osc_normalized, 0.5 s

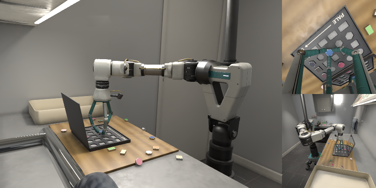R 584 -248 878, 0 0 -100, 93 37 0, 20, tips 0 -15 199, 15 9 199, -15 9 199. Base. Camera 968 600 1228, -57 -80 -18, -82 57 4

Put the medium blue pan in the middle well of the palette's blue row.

[0.000, 0.002, -0.018, 0.000, 0.000, 0.000, 0.72, 0.000, -0.056, 0.011, 0.056, 0.042, 0.018, -0.053, 0.035, 0.016, 0.000, 0.000, 0.000]
